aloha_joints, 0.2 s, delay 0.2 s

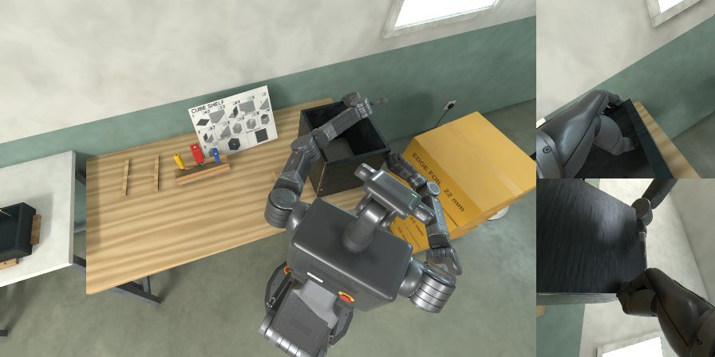R joints 40 21 -43 66 -32 49 13, 589 -5 999, 76 64 -10, -53 70 48, 0, tips 34 68 97, 20 42 63, 6 40 64, -10 38 59, -22 37 55. L joints 70 14 -51 49 8 -69 75, 751 239 1025, 34 1 -94, -71 -65 -27, 48, tips 15 -16 124, 21 -80 126, 4 -78 125, -12 -78 121, -28 -80 109. Torso joints 359. Base. Camera -311 57 2033, 43 28 -86, 52 -85 -2
[1.220, 0.251, -0.893, 0.860, 0.138, -1.199, 1.309, 0.51, 0.015, -0.016, 0.124, 0.021, -0.080, 0.126, 0.004, -0.078, 0.125, -0.012, -0.078, 0.121, -0.028, -0.080, 0.109, 0.698, 0.367, -0.750, 1.153, -0.558, 0.854, 0.224, 0.00, 0.034, 0.068, 0.097, 0.020, 0.042, 0.063, 0.006, 0.040, 0.064, -0.010, 0.038, 0.059, -0.022, 0.037, 0.055, 0.359, 0.000, 0.000, 0.000]

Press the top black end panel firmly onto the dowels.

[1.203, 0.234, -0.909, 0.908, 0.113, -1.232, 1.355, 0.35, 0.015, -0.016, 0.125, 0.021, -0.050, 0.118, 0.005, -0.069, 0.123, -0.012, -0.075, 0.121, -0.027, -0.069, 0.110, 0.712, 0.321, -0.745, 1.129, -0.562, 0.811, 0.207, 0.00, 0.030, 0.054, 0.114, 0.020, 0.042, 0.063, 0.006, 0.040, 0.064, -0.010, 0.037, 0.060, -0.022, 0.037, 0.055, 0.359, 0.000, 0.000, 0.000]
